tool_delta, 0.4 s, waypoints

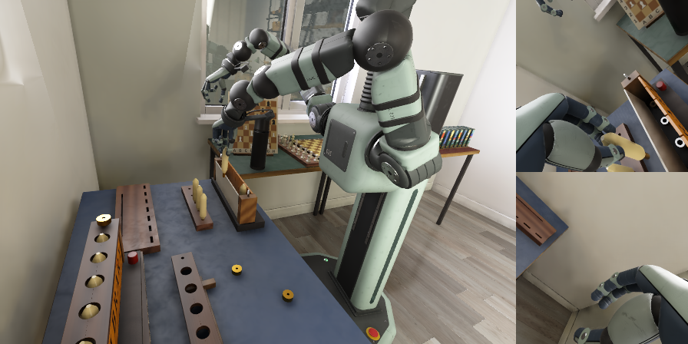R -148 172 1011, 1 100 0, -97 0 -24, 33, tips 13 16 105, 20 62 106, 6 62 105, -8 33 56. L -67 264 717, 0 100 4, 58 3 -82, 12, tips 13 -28 105, 18 -53 107, 4 -50 106, -8 -34 55. Base. Camera 463, 4 41 91, 99 -10 0

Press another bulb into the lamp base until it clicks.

R500500500500500500499t500500500i500500500m500500500r500500500 L526536553499503515488t499491498i500503499m500505498r500500500 B500500500
